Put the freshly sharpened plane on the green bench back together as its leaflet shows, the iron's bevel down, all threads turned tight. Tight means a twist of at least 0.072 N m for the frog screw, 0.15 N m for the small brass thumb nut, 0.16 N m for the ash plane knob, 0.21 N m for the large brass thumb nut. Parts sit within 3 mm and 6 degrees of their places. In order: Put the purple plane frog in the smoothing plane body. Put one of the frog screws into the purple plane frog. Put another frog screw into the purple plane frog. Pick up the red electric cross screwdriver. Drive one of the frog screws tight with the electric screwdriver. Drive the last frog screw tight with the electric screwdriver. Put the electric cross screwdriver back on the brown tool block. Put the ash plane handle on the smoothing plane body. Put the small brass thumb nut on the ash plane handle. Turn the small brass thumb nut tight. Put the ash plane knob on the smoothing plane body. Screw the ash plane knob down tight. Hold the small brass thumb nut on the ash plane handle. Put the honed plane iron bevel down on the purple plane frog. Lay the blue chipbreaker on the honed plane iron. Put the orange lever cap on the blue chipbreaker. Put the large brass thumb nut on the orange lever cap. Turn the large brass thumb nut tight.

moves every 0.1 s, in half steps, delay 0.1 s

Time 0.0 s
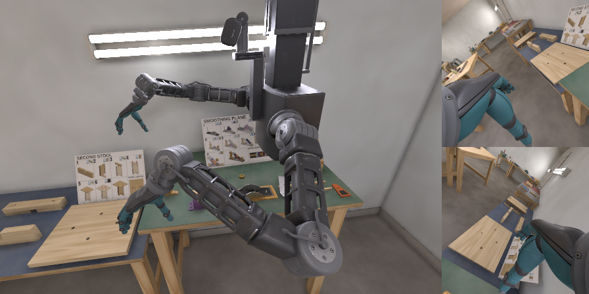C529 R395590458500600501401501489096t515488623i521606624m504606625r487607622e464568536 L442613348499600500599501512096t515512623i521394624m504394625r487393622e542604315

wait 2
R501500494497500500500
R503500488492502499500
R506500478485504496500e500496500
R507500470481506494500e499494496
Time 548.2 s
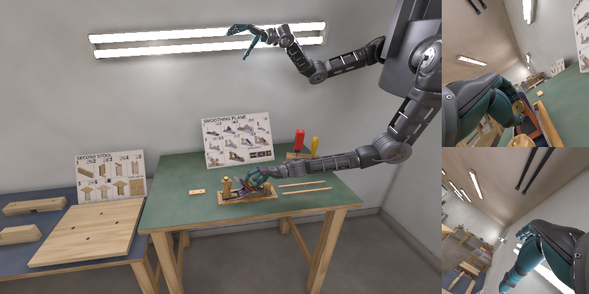C529 R518510489419557489444418492096t515488623i521606624m504606625r487607622e632551544 L529653437430571492571570509033t516476624i523429625m506429626r490460566e661604419

hold
Lt500498500
hold
hold
Lt499500500i500511500m500511500
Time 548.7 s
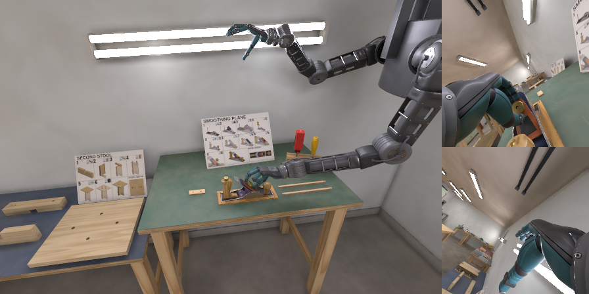C529 R518510489419557489444418492096t515488623i521606624m504606625r487607622e632551544 L528653437430571492570571508033t516477624i523429625m506429626r490460566e661604418

Lt499497499i500502499m500502499r500500499
Lt500492499i500502499m500502499r500500497e497500492
Lt501488498i499500499m500500498
Lr500500497
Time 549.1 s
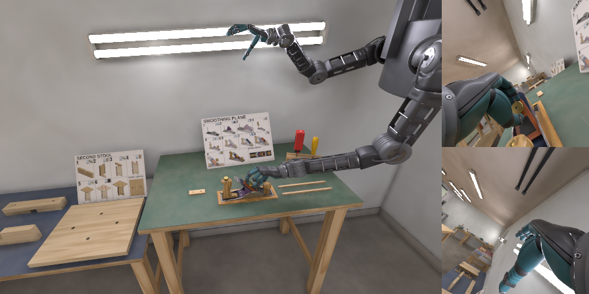C529 R518510490419557489444418492096t515488623i521606624m504606625r487607622e632551544 L528653437430571492570571508028t515476624i523433625m506433625r490460564e661604418

Lt501489498i500504499m500503499r500500497e497500492
L496496501486514498500i500505499
L496496501456544495500r500500497
L496494501430572493500t501489497i500503499
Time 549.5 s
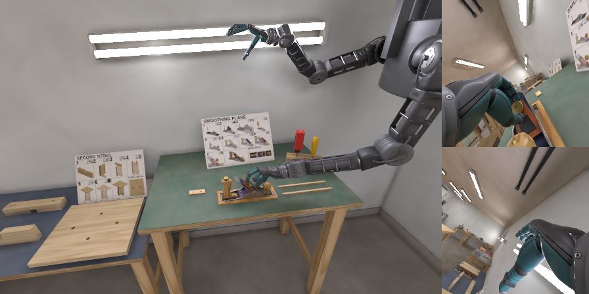C529 R518510489419557489444418492096t515488623i521606624m504606625r487607622e632551544 L528653437430571492571570499025t515475624i523435625m506434624r490460561e661605416

L496496501418584491500r500499497
L495494504417586490500e461480399
L496494505417586490500t499488498i499502500r500499498
L496494505417586490500r500499498
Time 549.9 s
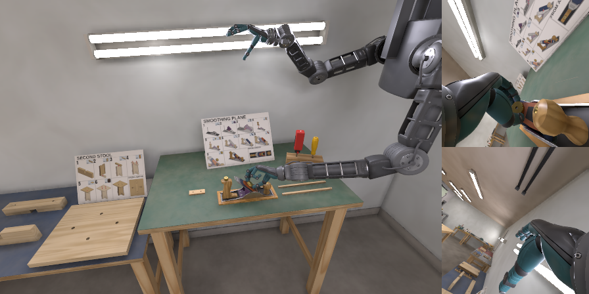C529 R518510489419557489444418492096t515488623i521606624m504606625r487607622e632551544 L528653437430571492554545429025t516475624i524435624m506435624r490459557e657603398

L496494505417586490500t499487497r500499499
L498496504417584490500t498488497r500498499
L498496504419584489500
L498496504419584489500t497488497
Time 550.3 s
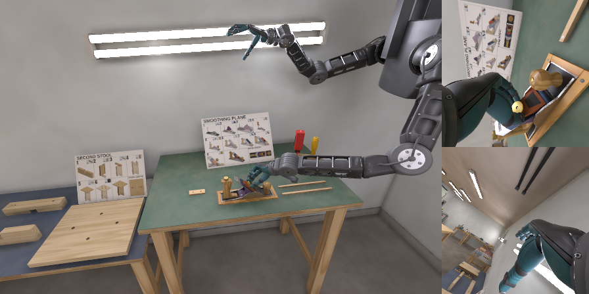C529 R518510489419557489444418492096t515488623i521606624m504606625r487607622e632551544 L528653437429570491503490401025t517475624i523435625m506435624r490457556e641593381

L498498504419586489500
L498498504419586489500
L499498506418584487500t496489497i500503499
L499500506416584488500
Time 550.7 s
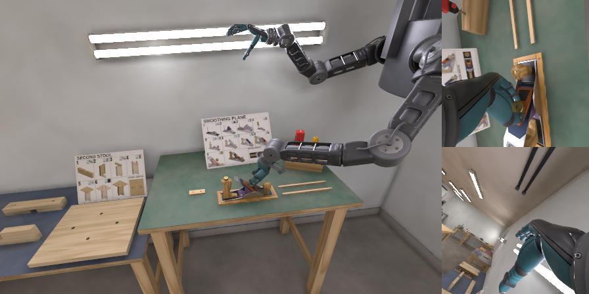C529 R518510489419557489444418492096t515488623i521606624m504606625r487607622e632551544 L528653437429570492450442436025t516474624i523434625m506434624r490456556e623583381

L500502507416584488500
L502502506417584490500
L502504506419584489500
L504504505418584487500
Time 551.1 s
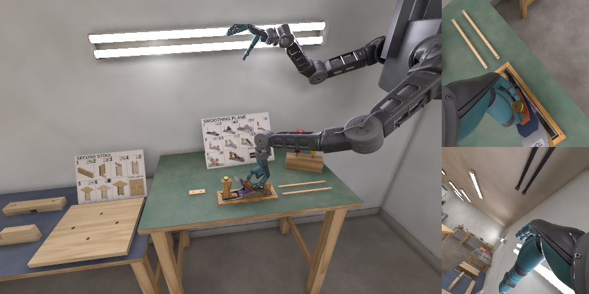C529 R518509489419557489444418492096t515488623i521606624m504606625r487607622e632551544 L527653437429570492429430512025t516473624i524433625m506434624r490456556e611576393

L505506504416586488500
L505506504416586488500
L506508501416584488500
L506508501417584490500
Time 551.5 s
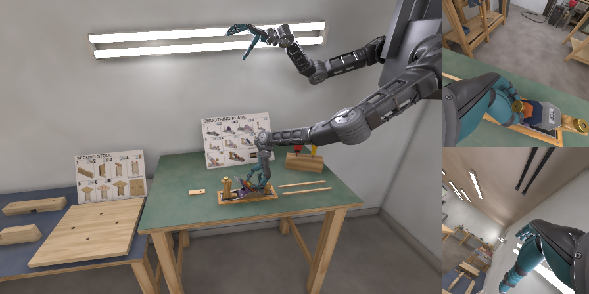C529 R518509489419557489444418492096t515488623i521606624m504606625r487607622e632551544 L527652437430571492454463581025t516473624i524433625m506433624r490456556e606573404

L507508500419582489500
L506508498430570490500e492490509
L506508498460540493500e492490506
L506506498485514496500e497494502
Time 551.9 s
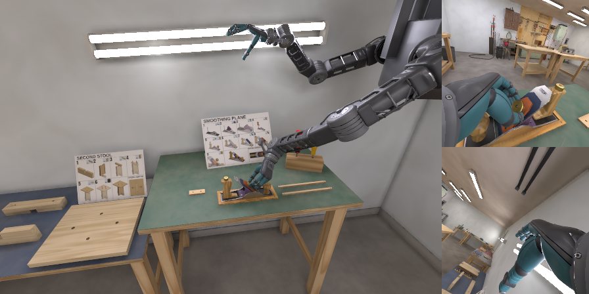C529 R518510490419557489444418492096t515488623i521606624m504606625r487607622e632551544 L527652438429570492501512599025t516473624i524433625m506433624r490456556e605572408

hold
hold
Lt498495499i499503500m500502500
L509504498t500499500i500501500m500501500e496494498
L512502499t500502500i500498500m500498500e493490498
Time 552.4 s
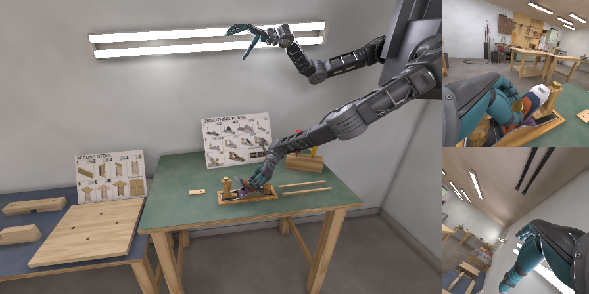C529 R518509489419557489444418492096t515488623i521606624m504606625r487607622e632551544 L527652438430571492503515599026t516473624i524433625m506433625r490456556e605571408

L510500500504496499500e490486500
L506500501531468504500e494488502
L500498503562438509500
L498498504578418511500
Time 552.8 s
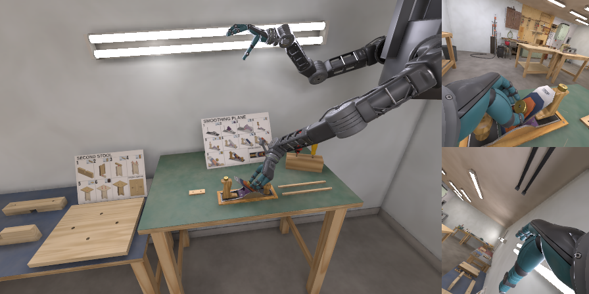C529 R518510489419557489444418492096t515488623i521606624m504606625r487607622e632551544 L529652438430570492490501599029t516475624i524431625m506431625r490456556e603569408

L498498501582416509500
L500498500582416509500
L497496500580418510500
L497496500580416510500
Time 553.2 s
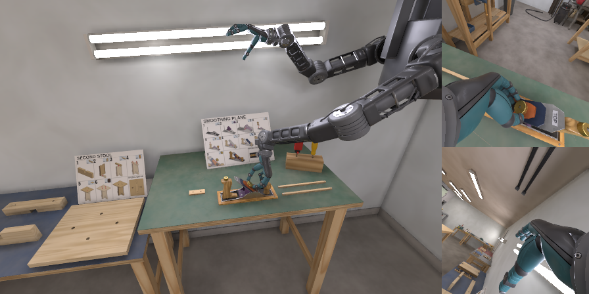C529 R518509490419557489444418492096t515488623i521606624m504606625r487607622e632551544 L529652438430571492441449563030t515476624i524431625m506431625r490456556e603568403

L497496500581416511500
L499498498583416510500
L503500500581418511500
L500498500581418511500
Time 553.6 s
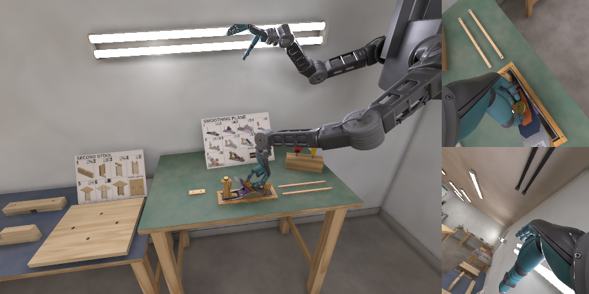C529 R518510489419557488444418492096t515488623i521606624m504606625r487607622e632551544 L529652438430571491430430486030t515476624i524431625m506431625r490456556e608570390

L499498496581418511500
L499500496581418511500
L500500497581418511500
L500500500582418513500
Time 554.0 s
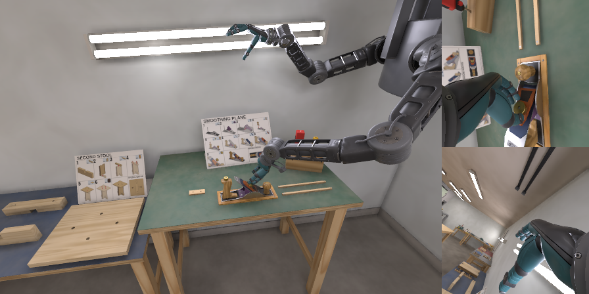C529 R518510489419557488444418492096t515488623i521606624m504606625r487607622e632551544 L528652437430571491464454419030t515476624i524431625m506431625r490456556e619575376

L501500502582418513500
L501500504582418513500
L502500506582420513500
L501500504580420513500
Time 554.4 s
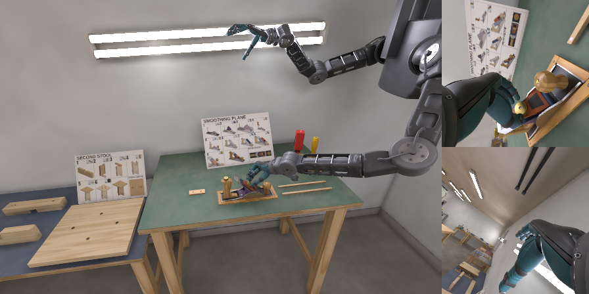C529 R518509489419557488444418492096t515488623i521606624m504606625r487607622e632551544 L528651437430571492520509402031t515476624i524431625m506431625r490456556e635585372

L503504500578420511500
L503508498578418511500t503497500
L505510496580416513500
L504508502581414511500t505497500e545516659
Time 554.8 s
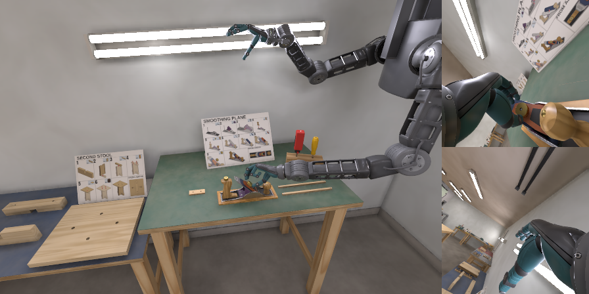C529 R518510489419557488444418492096t515488623i521606624m504606625r487607622e632551544 L528651436430571493563556446030t512476624i524431625m506431625r490456556e657603396

L505508506577418509500t505498500e515500619
L498510507552444506500t506498500e493496560
L492510506e482498513
Lt504498500e486500495
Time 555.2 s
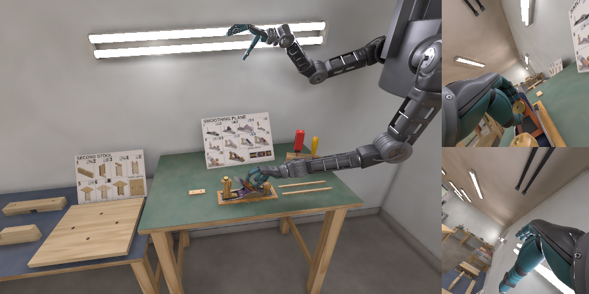C529 R518510490419557489444418492096t515488623i521606624m504606625r487607622e632551544 L529653437430571493571570508030t517476624i524431625m506431625r490456556e662604420

L495500504498500501500
hold
Lt500498499
hold
Lt498500500i500509500m500504500r500503511
Lt498502501m500504501
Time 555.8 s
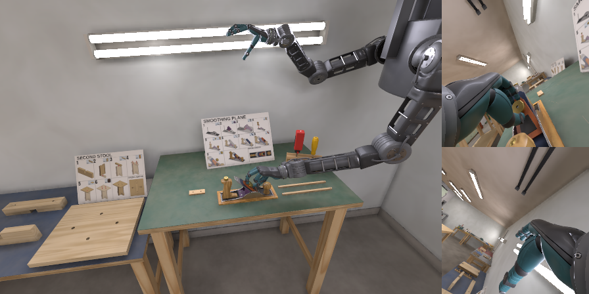C529 R518510489419557489444418492096t515488623i521606624m504606625r487607622e632551544 L528653437430571492570570508030t518476624i524431625m506431625r490456556e661604419

Lt498502501i499505500r500502508e497500492
Li499498499m500504500
Lt499498500i499502500m500501500
Lt499494499i499505499m500502499r500500499
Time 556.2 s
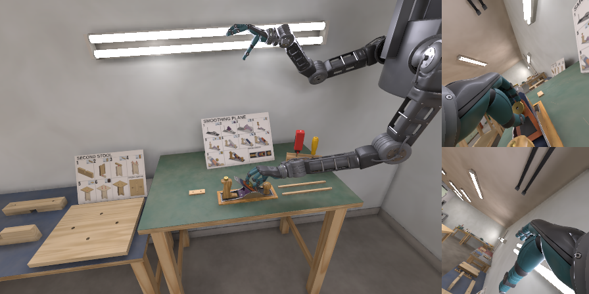C529 R518510489419557489444418492096t515488623i521606624m504606625r487607622e632551544 L528653437430571492570571508027t516478624i524435625m506436625r490460566e661604418

Lt499490498i499508498m500503498r500500497
Lt500488498i499508498m500504498
Li499508498m500505498r500500497
Lr500500497e497500492
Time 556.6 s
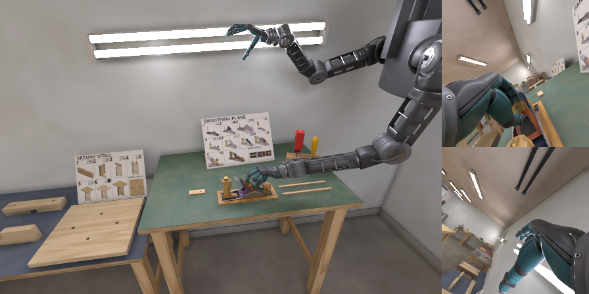C529 R518510490419557489444418492096t515488623i521606624m504606625r487607622e632551544 L528653437430571492570571508025t516477624i524436626m506437625r490460563e661605418

L498500501484514499500r500500497
L497498502454546495500m500504499r500500497
L498498504428572491500
L498498504417584490500t499488497r500499497
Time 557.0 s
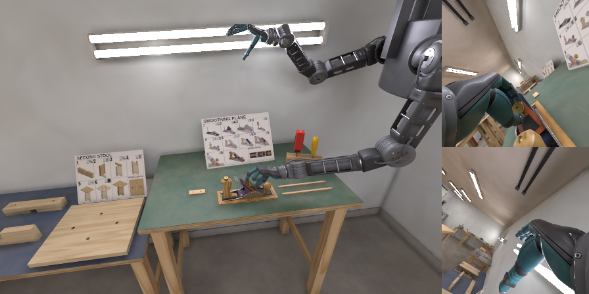C529 R518510490419557489444418492096t515488623i521606624m504606625r487607622e632551544 L528653437430571492571568482025t517477624i524437626m506438625r490460560e661605413

L499498506416586491500e457478383
L499498506416588491500
L500498503416588491500m500502499r500499499
L501498504417586490500
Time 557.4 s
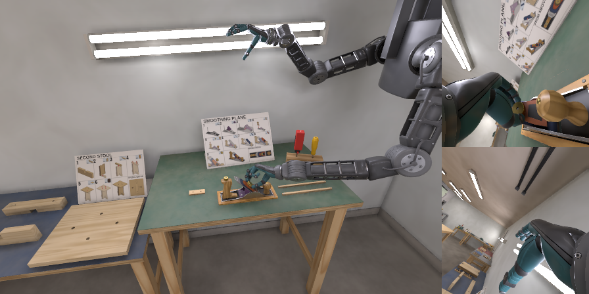C529 R518510489419557489444418492096t515488623i521606624m504606625r487607622e632551544 L528653437430571491543533416025t516477624i524437626m506438625r490459557e653601392

L500498503416586488500
L500498503416586488500r500499499
L500498500416586488500
L500498500417586490500
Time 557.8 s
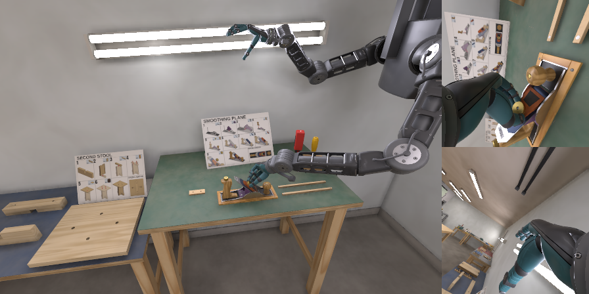C529 R518510489419557489444418492096t515488623i521606624m504606625r487607622e632551544 L528653437430571492488477403025t517477624i524437626m506438625r490457556e634588377

L498498501417586490500
L498500501416586488500
L498500501416586488500
L498500501416586488500
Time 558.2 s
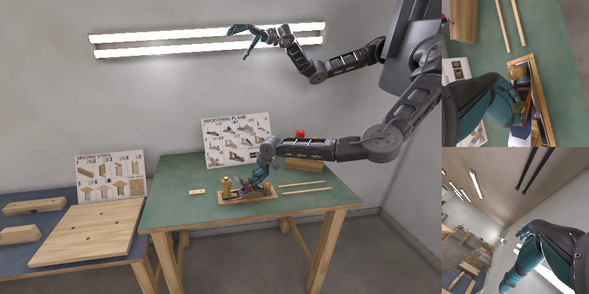C529 R518510489419557489444418492096t515488623i521606624m504606625r487607622e632551544 L528653437430571492440436452025t517476624i524436626m506437625r490457556e618579383

L500500503416586491500
L500502503416586491500
L501502502416586491500
L502502503416586488500
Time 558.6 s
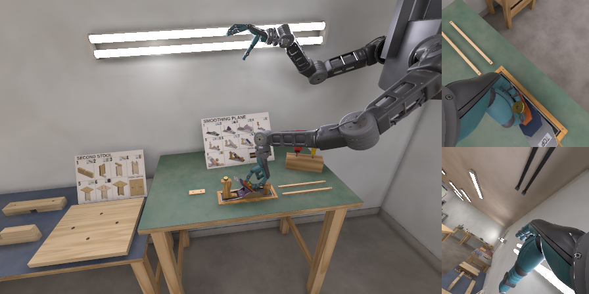C529 R518510489419557489444418492096t515488623i521606624m504606625r487607622e632551544 L528653437430571492431435531024t517476624i524436626m506437625r490457556e608573396

L502502503416586488500
L502504503416584488500
L502504503417584490500t498490498m500504499
L504504502417584490500
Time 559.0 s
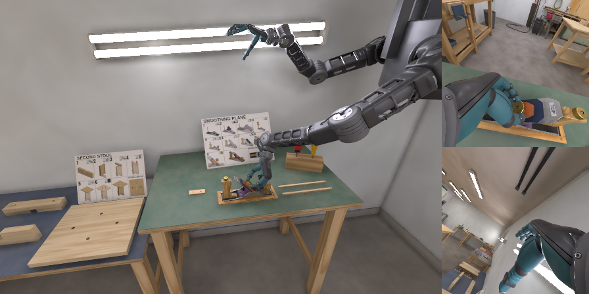C529 R518509489419557489444418492096t515488623i521606624m504606625r487607622e632551544 L527653437430571492465475590024t517476624i524436626m506437625r490457556e605572406

L504506502430572490500
L504506502458542494500
L505506504485516496500
hold
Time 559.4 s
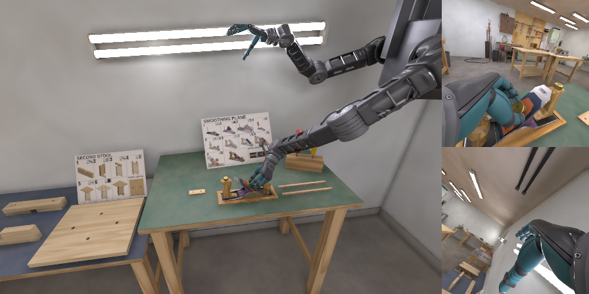C529 R518509489419557489444418492096t515488623i521606624m504606625r487607622e632551544 L527653437429570492502514599024t517476624i524436626m506437625r490457556e605571408

hold
L506504505t498494499i499505499m500502499e495492506
L509502506t500499500i500501500m500501500e492488506
L511500504t500502500i500498500m500498500e491488502
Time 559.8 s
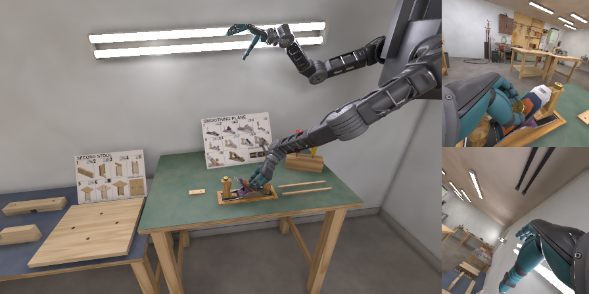C529 R518509489419557489444418492096t515488623i521606624m504606625r487607622e632551544 L527652437429570492503514599025t517476624i524435626m506437625r490457556e605571408

L511500504504496499500t500504500i500497500m500496500e493490500
L506498505530468503500e492490503
L502498506560438507500t500501500i500499500e496494498
L499498506577420509500t500498500
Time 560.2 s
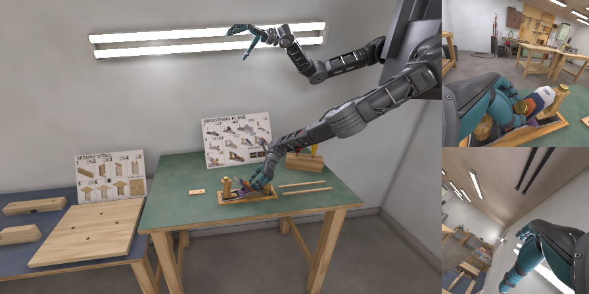C529 R518510489419557489444418492096t515488623i521606624m504606625r487607622e632551544 L529652438430571492489501599032t517480624i524432626m506433625r490457556e603569408

L498498501580418510500i499500499
L498498501580418510500t500498500
L498496501581416511500t499499500i500497499m500497500r500502504
L499498498581416511500t498499500r500503506
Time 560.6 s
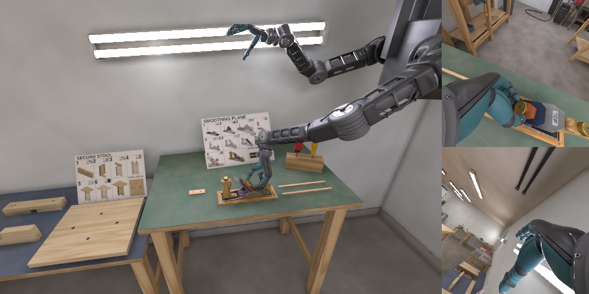C529 R518510490419557489444418492096t515488623i521606624m504606625r487607622e632551544 L529652438430571492441449563031t518478624i524431625m506433625r490457556e603568403

L497496500580418510500t498500500i500498500m500497500r500502508
L498498501583418510500
L501500504583418510500
L502500499581418511500i500501500r500500501
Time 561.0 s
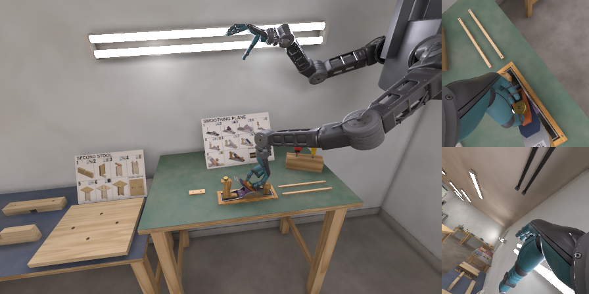C529 R518509490419557489444418492096t515488623i521606624m504606625r487607622e632551544 L528652438430571491430430486033t516477624i524428625m506429625r490460564e607570390

L498498497581418511500r500500501
L500500497581418511500
L500500497581418511500r500500501
L502500499581418511500
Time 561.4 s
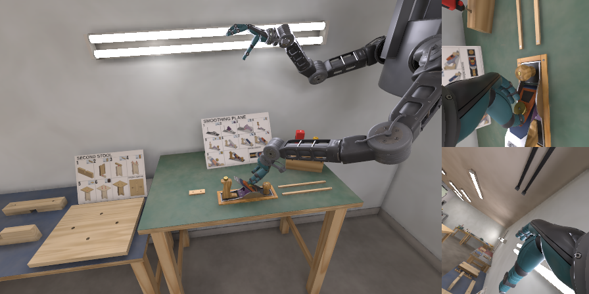C529 R518510489419557489444418492096t515488623i521606624m504606625r487607622e632551544 L528652438430571491464454419033t515477624i524429625m506429625r490460565e618575376

L501500502582418513500
L501500504582418513500
L501500504582420513500
L501500504580420513500
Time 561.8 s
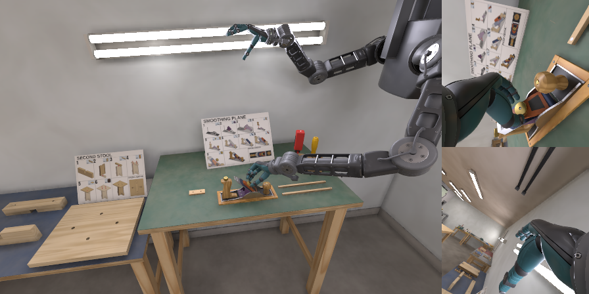C529 R518510489419557488444418492096t515488623i521606624m504606625r487607622e632551544 L528651437430571492520509402033t515477624i524429625m506429625r490460566e635585372

L502504499577420512500
L505508496578418511500
L505508496578416511500t501498500
L503506500581416511500e543516660
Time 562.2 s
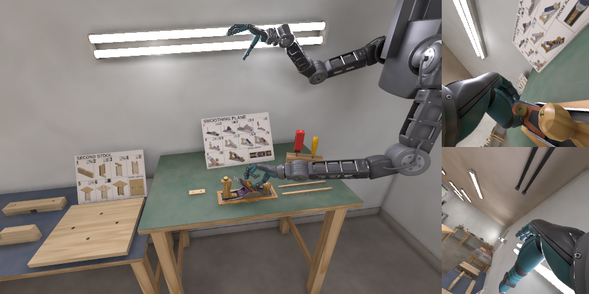C529 R518510489419557489444418492096t515488623i521606624m504606625r487607622e632551544 L528651436430571493563557447034t514478624i524429625m506429625r490460566e657603396

L504508505576418511500e513500618
L500508503550444507500e493496558
L495508504521474502500e486496515
L492504503
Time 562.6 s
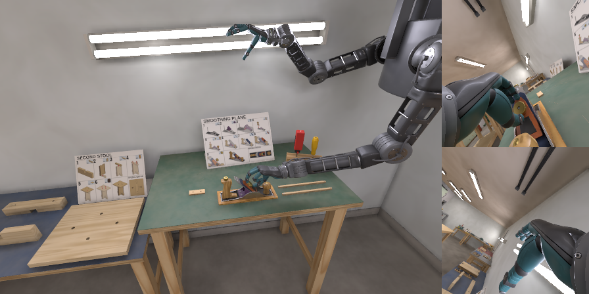C529 R518510490419557489444418492096t515488623i521606624m504606625r487607622e632551544 L529653437430571492570571508033t515477624i524429625m506429625r490460566e662605419

hold
L499500506
hold
hold
